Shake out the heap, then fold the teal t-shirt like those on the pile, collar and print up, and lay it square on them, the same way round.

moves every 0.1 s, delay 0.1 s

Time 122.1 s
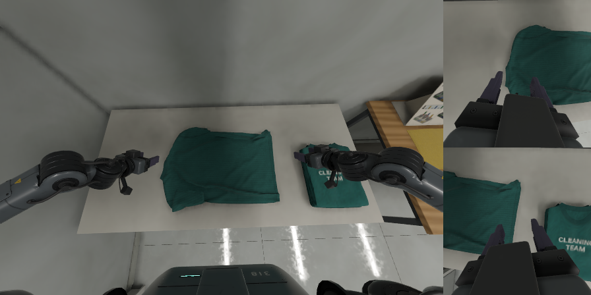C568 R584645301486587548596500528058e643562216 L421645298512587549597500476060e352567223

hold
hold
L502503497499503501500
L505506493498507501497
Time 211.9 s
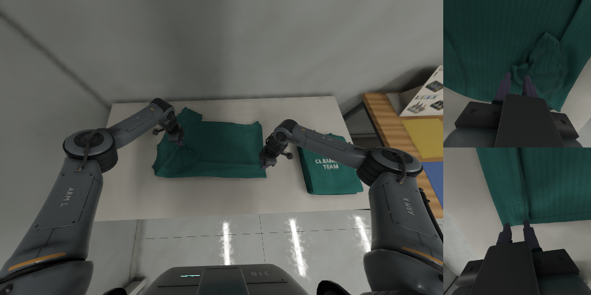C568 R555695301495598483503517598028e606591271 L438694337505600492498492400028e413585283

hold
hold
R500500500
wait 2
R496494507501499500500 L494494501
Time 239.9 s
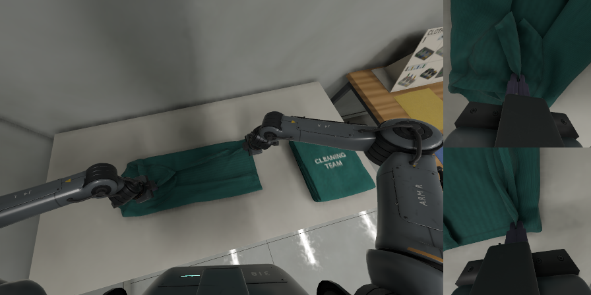C568 R530674318492598519481479596003e598573281 L418672270500599515539514409004e356569235

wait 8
R500500499500500500510 L500500499500500500508
R500500498500500500519 L501500498500500500518
R501499497 L501499496
R501499496500500500525 L501499496500500500524
R501499497 L501499496
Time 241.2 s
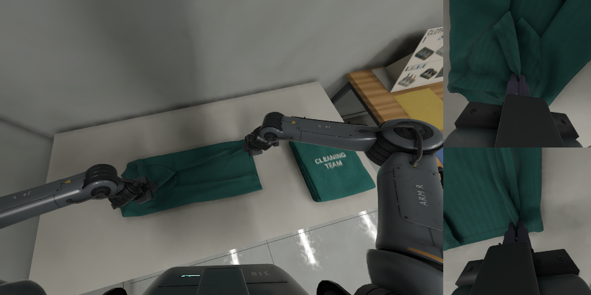C568 R531673317492598519481479596016e599573281 L419671269500599515539514409006e356569235

R501499497500500500507 L500499497500500500517
R501498497 L500498497
R501496497 L501496497
R501489497e502491500 L501489497
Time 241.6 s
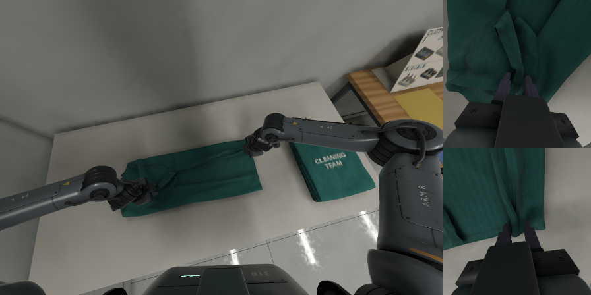C568 R531673315492598519480479596030e600572280 L419671267500599515539514409030e356569234

R501482497 L500482497
R500476498 L500476498
R500474498500500500503 L501474498500500500503
R500482499 L500483499
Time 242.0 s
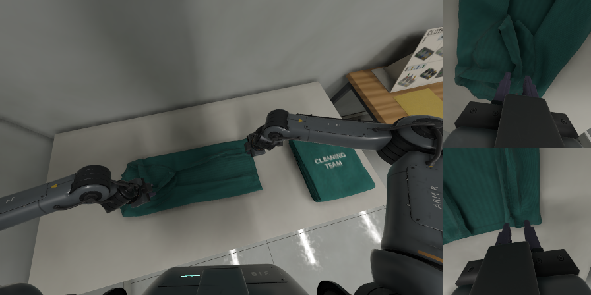C568 R531664314491598520480479596030e601568280 L419662266500599515539514409030e355567232

L500494500
R500500500
R500500500500500500503
hold
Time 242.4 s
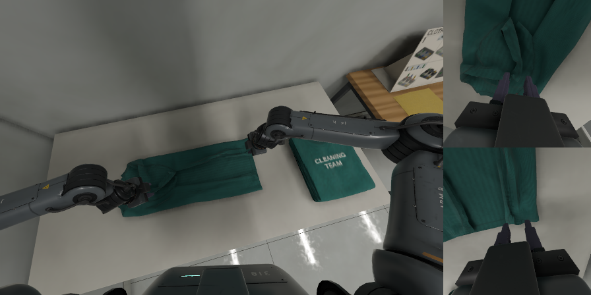C568 R531661314491598520480479596033e602566280 L419659266500599515539514409033e355565231

R500500500
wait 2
R500498500 L500498500e500494502
R500491500e498490501 L500492500e500489501
R500483501e498481501 L500483500e500483500
R500477501e499477501 L500477500e500479499
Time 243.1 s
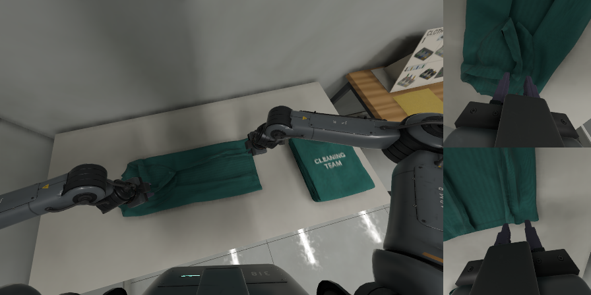C568 R531661314492598520480479596033e602565280 L419659266500599515539514409033e355564232

R500474500e500477500 L500474500e500478499
R500476499e500478500 L500476500e500478500
R500482499e499481500 L500481500e500481500
R500484500e499483501 L500484500e500482500
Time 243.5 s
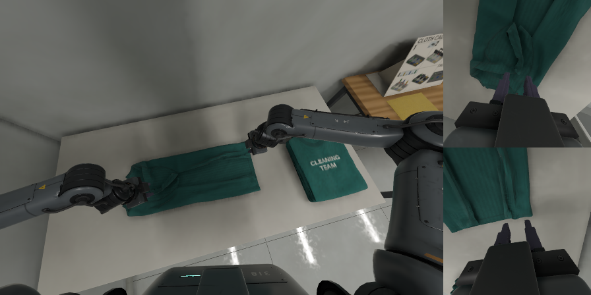C568 R531659314492598520481479596033e602564280 L419657266500599515539514409033e355564231

R500487500e499485501 L500488500e501483501
hold
hold
hold
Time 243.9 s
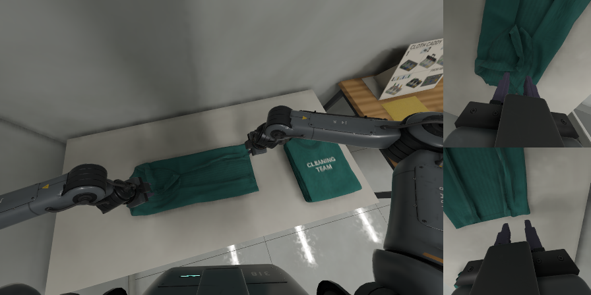C568 R531661314492598520480479596033e602565280 L419659266500599515539514409033e355565232

hold
L500499500
B499499498
B496495486
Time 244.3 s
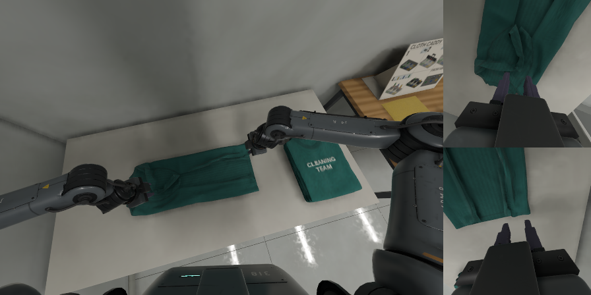C568 R531661314492598520480479596033e602565280 L419659266500599515539514409033e355565232

B491488468
B487483453
B484480445
B485480446
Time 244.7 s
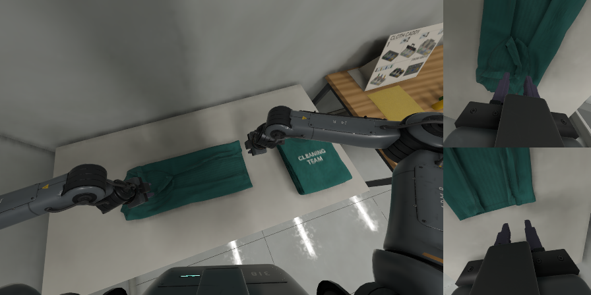C568 R531661314492598520481479596033e602565280 L419659266500599515539514409033e355565232

B488484456
B493490473
hold
R497500501
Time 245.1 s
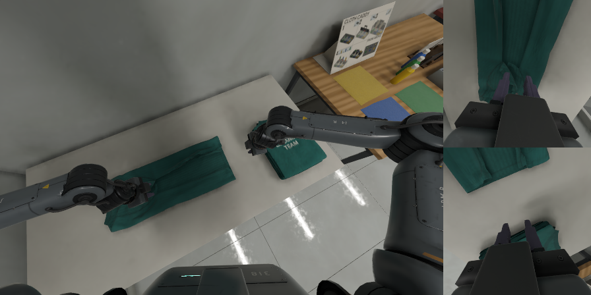C568 R532661314492598520480479596033e602565280 L420659266500599515539514409033e354565232

hold
hold
hold
hold
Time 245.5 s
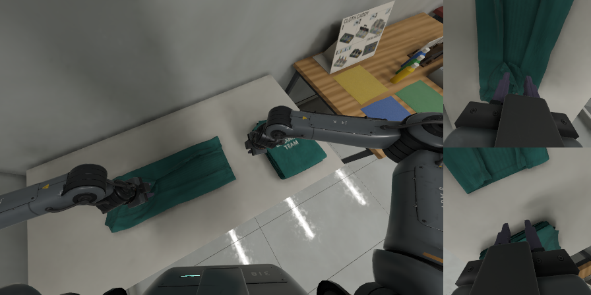C568 R531661314491598520480479596033e602565280 L419659266500599515539514409033e355565232

hold
R498500497499496499500 L502500506499503500500
R495501493499492499503 L505500512499506500503
R492501491498488498500 L507500520499510501500
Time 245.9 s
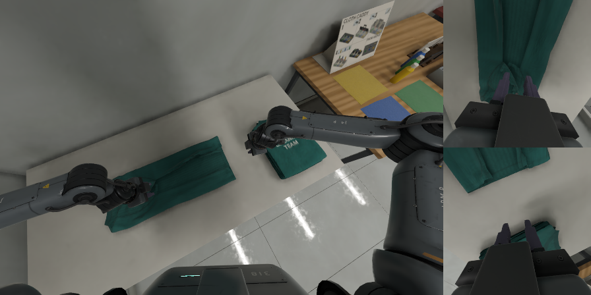C568 R531661313492598519478480595033e602565280 L420659266500599514538513408033e355565233

R491502487498485497504 L510500525498513501504
R490502487498484497500 L512501527497513501500
R490502487497484497500 L513501527497513501500
R490502487497483497500 L514501526497514501500
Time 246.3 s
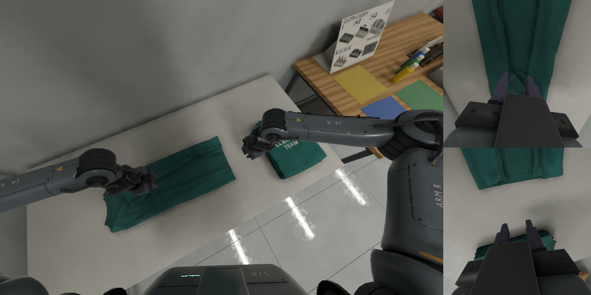C568 R527662309492599514458484589037e599565282 L424659276501599511521511403037e360564244

R491502488497483497504 L514501526498514501504
R491503487497484497500 L515502525498513501500e517496527
R491503488498484497500e486496506 L516502524497513501500
R491503489498483497500 L517502524497514501500
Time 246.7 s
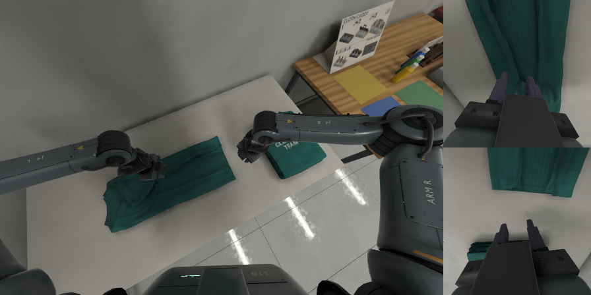C568 R523663303493599508436490576041e593565284 L430660288501600507501507400041e367563256

R492503490497483496504 L518502523498514501504
R493505489497484496500 L518503522498513501500
R492504490498484497500 L519502521497513501500
R493503491498484498500 L521503521498514501500
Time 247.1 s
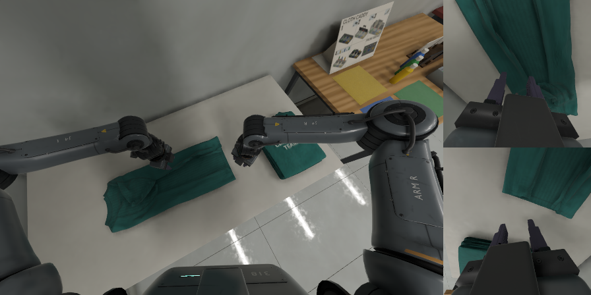C568 R519665298498600503419496558045e586565287 L438662298500600503480503402045e378563267

R493503492498483498500 L522503521499515501500
R493504492499483499500 L522504520500515501500
R492505492500483500503 L523504521501516501503
R493505493501483500500 L524505521502517501500
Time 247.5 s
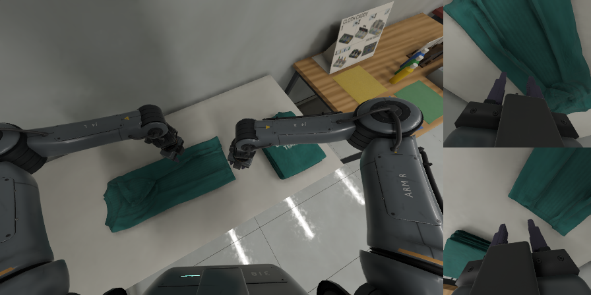C568 R516667295500600500406500535045e581565289 L448663307499600500458500409045e389564276

R493505493501483500500 L525506521502517501500
R492505493500484500500e490498503 L526508521501516501500
R493506493500484500500e491499502 L527509520501516501500e535501516
R494506494500483500500e491500502 L527508520502517502500e536497513
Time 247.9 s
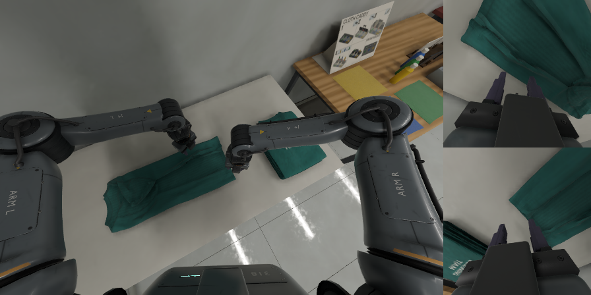C568 R512668291500600501401500510048e577563290 L459665316498600502437501423048e402564283

R493505495501483500500 L528508522502517501500
R494508495500483500500 L528512520501516501500
R494507494500483500500 L530510519502516501503
R495506495500485500500 L529510518502515501500
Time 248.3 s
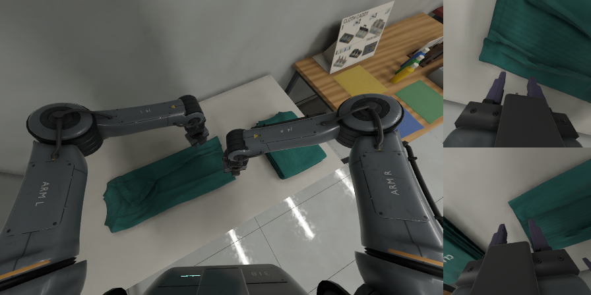C568 R510671289500600501401500484048e573564291 L471670325497600505419500441048e418565288

R496506496500487500500 L526510515501513501500
R496505497500490500500 L520507511501510501500
R497503498501493500500 L513504507501507501500
L506502504
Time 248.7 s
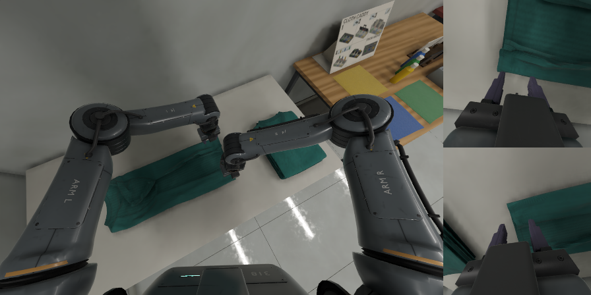C568 R508674287500600501407500465048e570565291 L483674331496600507409500459051e433568290

R500500500500499501500
hold
hold
R500504500500500500503 L502504501
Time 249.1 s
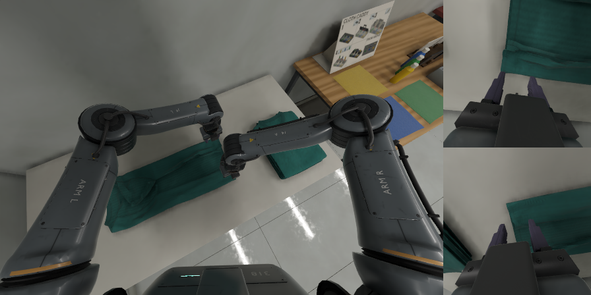C568 R508674287499600502408500461048e570565291 L484674332496600508408499461051e435569290

R501509499500500499504 L505509503499501499500
R502515498499501499500 L508515505
R502519499499501500505 L509519506499501499503
R502521499499501500500 L509522505
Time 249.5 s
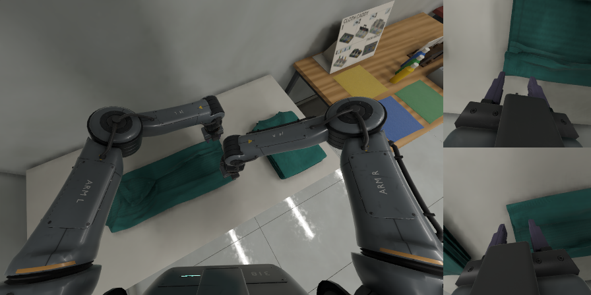C568 R508678287500600501408500462052e569568291 L486678334497600507407500462051e438572289

R502522499 L507523505499501499500
R501523499 L504523503
R501523500 L503522502
R501517501e494508499 L502517500500500500500
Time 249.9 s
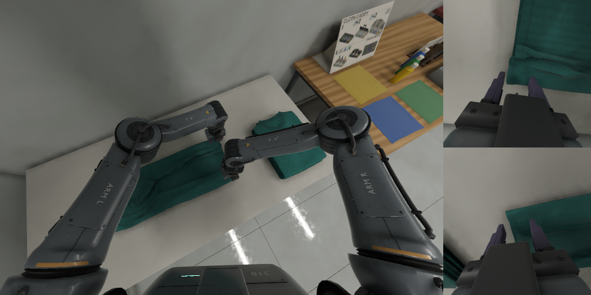C568 R509688286500600500407500463053e568575290 L489688336498600505407500463054e446580287

R501510500e494503500 L501511500
R500504501500500500500e497501500 L500505501
Re501503499
hold
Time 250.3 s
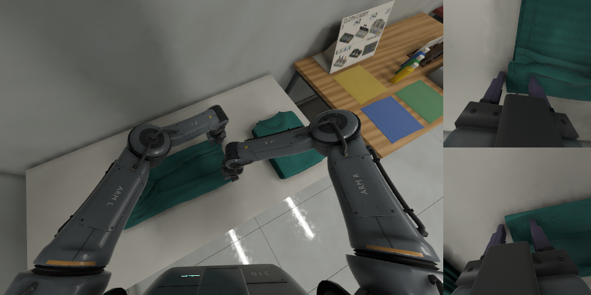C568 R509693286500600500407500463053e566577290 L490693336498600505407500463054e450584285

hold
hold
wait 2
R500501500 L500501500
R500502500 L500502500
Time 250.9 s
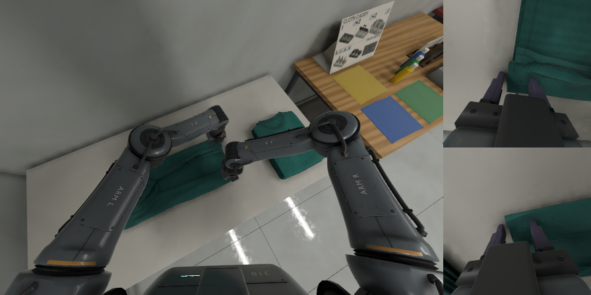C568 R509693286500600500407500463053e567578290 L490694336498600505407500463054e450584285

R500502500 L500503500
R500502500500500500487 L500503500500500500487
hold
L500502500
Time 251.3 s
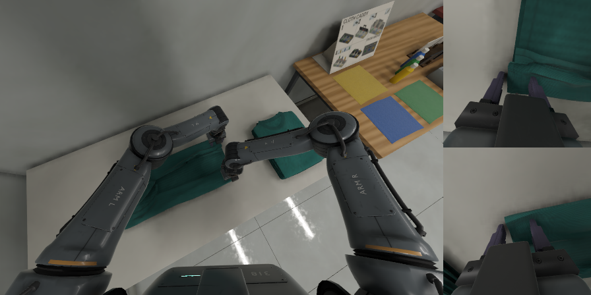C568 R509694287500600500407500463053e567578290 L490694336498600505407500463054e450585285

hold
hold
hold
R500501500
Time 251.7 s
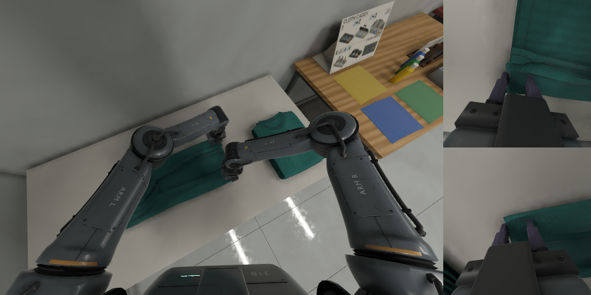C568 R509694287500600500407500463040e567578290 L490695336498600505407500463041e451585285

R500502500 L501502499
R500503500 L501503499
hold
hold
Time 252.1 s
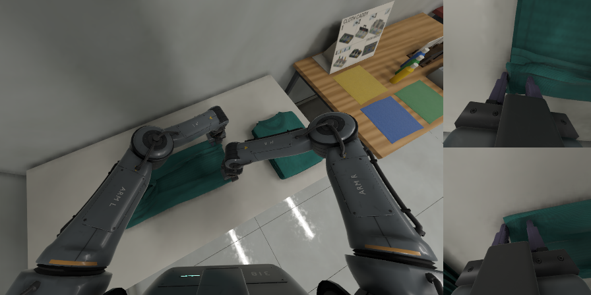C568 R509695287500600500407500463040e567579290 L489695336498600505407500463041e451585285

R501502500
hold
hold
hold
L501503499
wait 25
R501503499
hold
R501502500
hold
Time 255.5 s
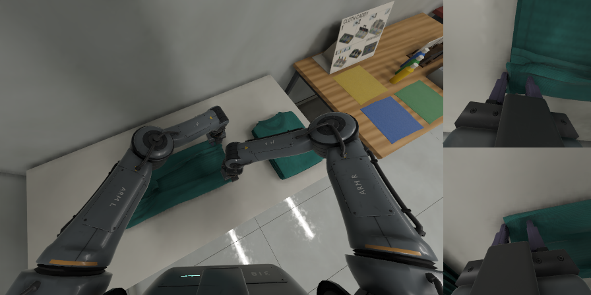C568 R509695287499600500407499463040e567579290 L489695336497600505407499463041e451585285

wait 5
R501502500500501499490 L501503499500500499490
R500502500500501499490 L501503500500500499490
R500502500500500499490 L501503500500500499490
hold
hold
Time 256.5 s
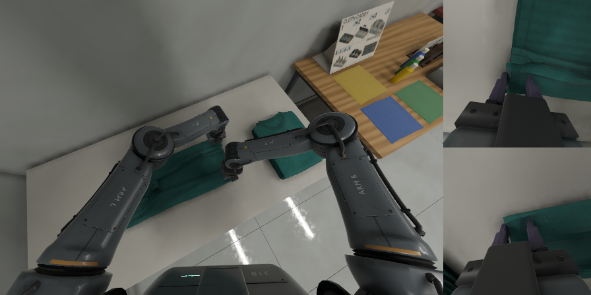C568 R509695287500600499407500463039e566579290 L489695336498600504407499463041e451585285

R502502499500500500496 L502503499500500500495
hold
hold
L501503499501500499500
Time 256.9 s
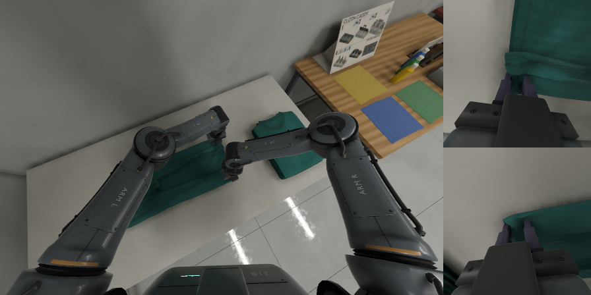C568 R509695287499600499407499463027e567579290 L490695336497600504407499463027e452585285

R501503499 L501504499
R501503499500500499490 L501504499500500499490
R502502500500500499490 L501503499500500499490
R502503500500500499496 L502503499500500499495
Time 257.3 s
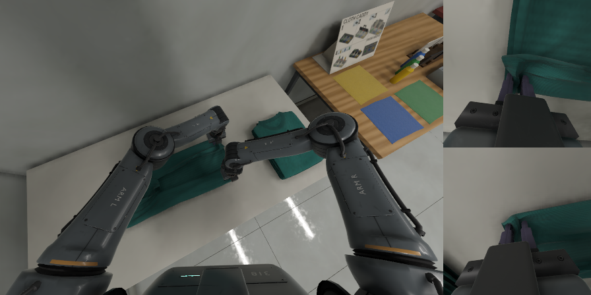C568 R508695287499600500407499463017e567579290 L489695336497600505407499463017e452585285

hold
R502502499500500499493 L502503499500500500493
R502502499500500499493 L501504499500500500493
R501503499
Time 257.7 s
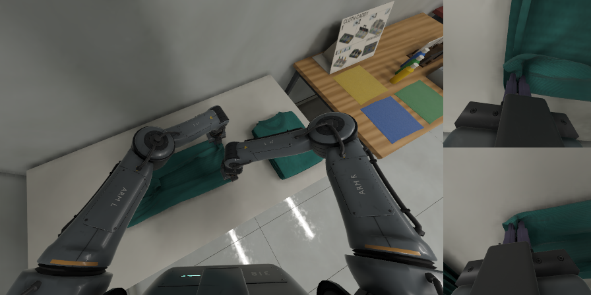C568 R508695287500600500407500463006e566579290 L490695336497600504407499463006e452585285

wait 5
R501502498
hold
hold
R501503499
R501503499500500500500
hold
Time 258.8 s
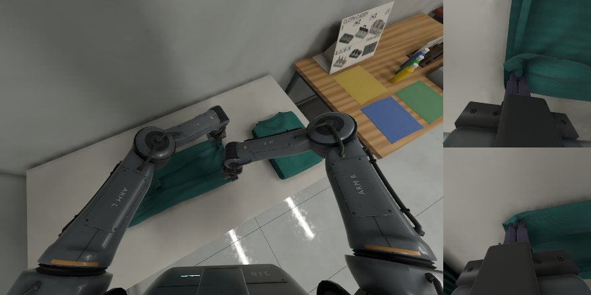C568 R509695287500600500407500463006e566579290 L490695337497600504407499463006e452585284

hold
R501502498
hold
hold
R501503499
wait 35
R501499498 L500500498
R500495498 L499496498
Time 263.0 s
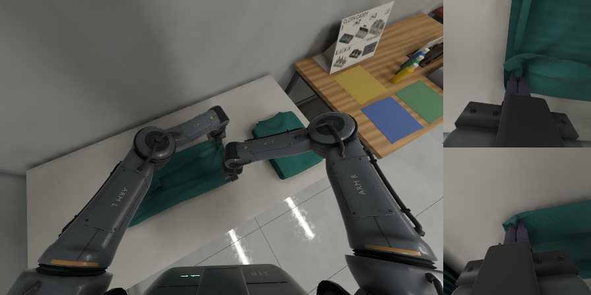C568 R509695287500600500407500463006e566579290 L490695336497600504407499463006e452585284

R499489498500500500490 L498491499501500499490
R498485499 L498485499
R498484500 L498483500500500500500
R498484500 L499484500
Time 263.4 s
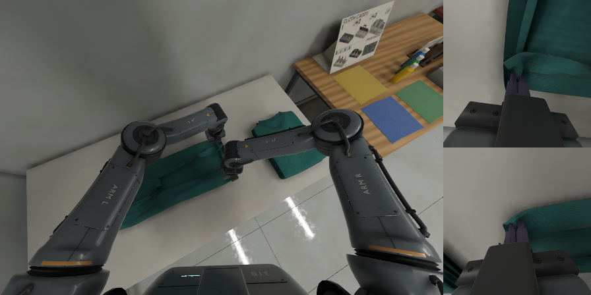C568 R508690286500600500407500463006e567576290 L489690336498600505407500463005e447582286

R500488499 L499488500
R500493499 L499493499
R500497500 L499497500
hold
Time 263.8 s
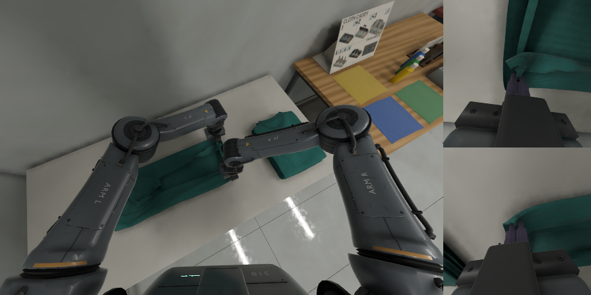C568 R508685286500600500407500463004e568573291 L489685336498600505407500463004e445578288

R500500500
hold
hold
hold
L500500500
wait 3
L500500500
hold
R499498500 L499498500
R497492499 L497492499
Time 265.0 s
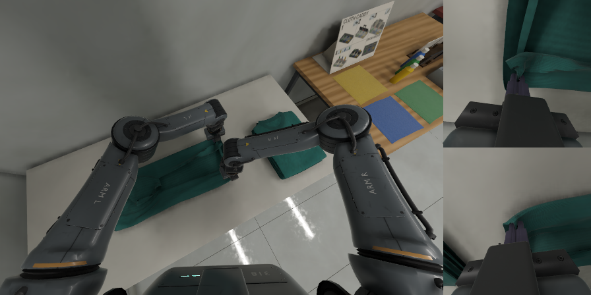C568 R508685286500600500407500463004e568573291 L488685336498600505407500463004e444578288

R495485498 L494484498
R491478497 L491478496
R489474496500501499500 L488474495
R486473494 L486473494
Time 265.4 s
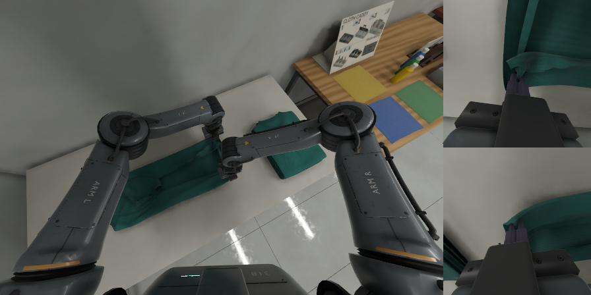C568 R505679285500600500407500463004e567569291 L486679335498600505407500463004e439573289

R485475493500500500500 L484474493500500501500
R483476493501500502500 L482475493501500501500
R481477493501500503500 L481476493502500501500
R480478492501499504500e493487501 L479478492503500502500
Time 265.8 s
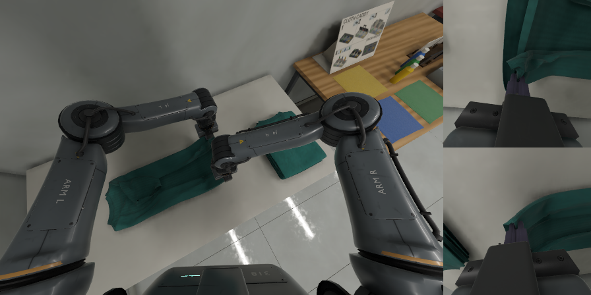C568 R499667283499600501407499463004e563564292 L479667332498600506407500463004e427565289

R478479491501499505500 L478480491504499502500
R477481491502499505500 L477481491504499502500e475481494
R477483491502499504500 L477483491503499502500e476482493
R478485492501499504500 L478485491502500502500
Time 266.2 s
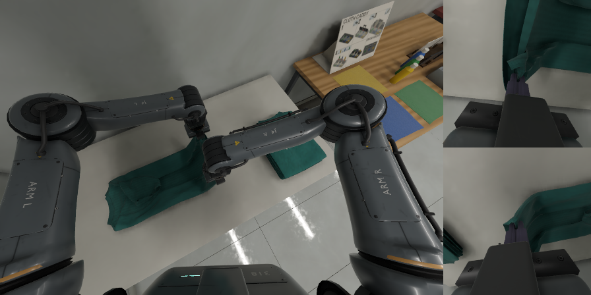C568 R489658279492600503408494462004e560559292 L469658328495599512407500462004e416557288

R481488492501500504500 L481488493502500502500
R486492494501500503500 L487492495
R491496497 L491496496501500500500
R496498499500500501500
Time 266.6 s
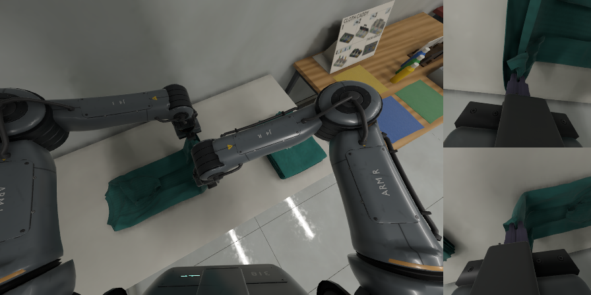C568 R481652276487599505408490461004e555557292 L461652325493599515408499462004e408552285

hold
hold
L500500500
hold
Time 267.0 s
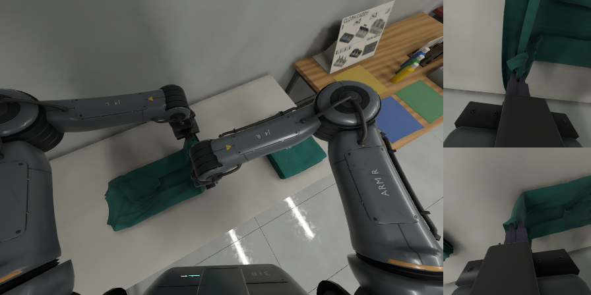C568 R480652276486599505408489461004e555557292 L460651325493599516407499462004e406552284

hold
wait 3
B499503500
B496510500
B492520500
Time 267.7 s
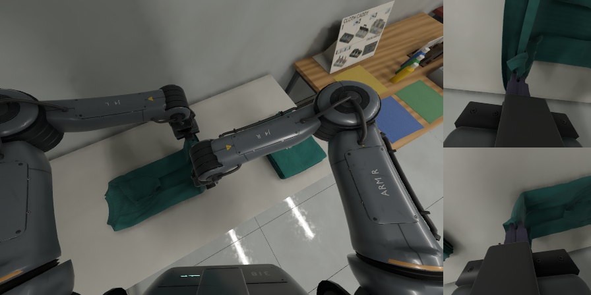C568 R480652276486599505408489461004e555557292 L460651325493599516407500462004e406552284

B488530500
B484539500
B480547501
B478552501
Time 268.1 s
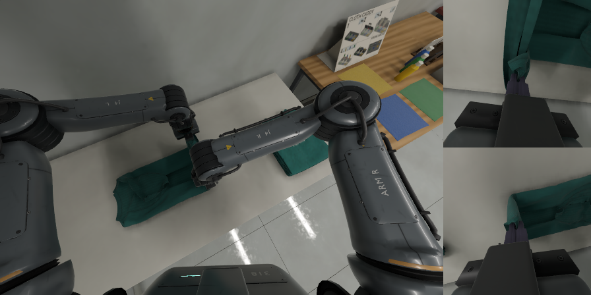C568 R480652276486599505408489461004e555557292 L460651325493599516407499462004e406552284

B477556500
B476560500
B475561500
B475560500
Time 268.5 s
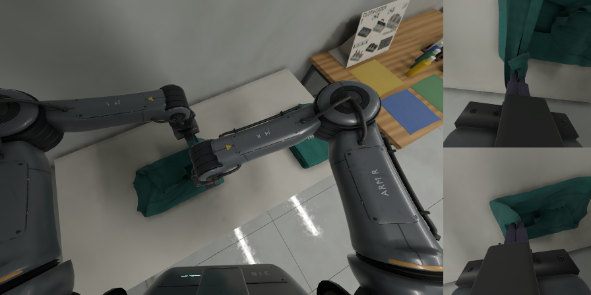C568 R480652276486599505408489461004e555557292 L460651325493599516407499462004e406552284

B476558500
B477554500
B480549500
B483542501
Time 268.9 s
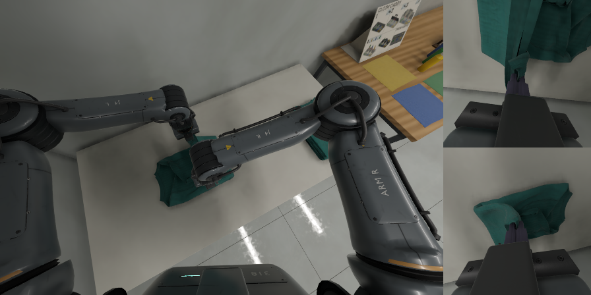C568 R480652276486599505408489461004e555557292 L460651325493599516407499462004e406552284

B486533501
B490524500
B494515500
hold
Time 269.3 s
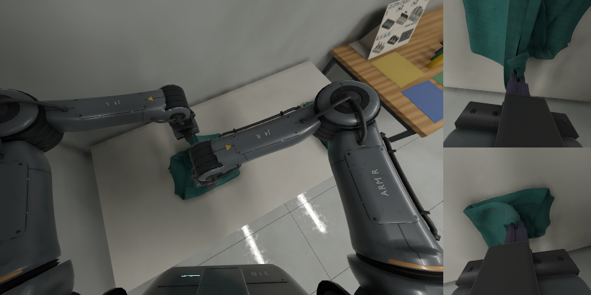C568 R480652275486599505408489461004e555557292 L460651325493599516407499462004e406552284

hold
hold
hold
hold
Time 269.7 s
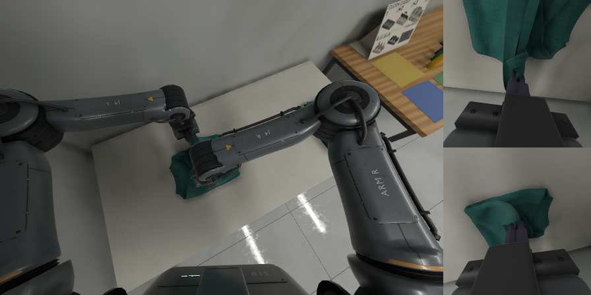C568 R480652276487599505408490461004e555557292 L460651325493599516407500462004e406552284

hold
hold
hold
hold
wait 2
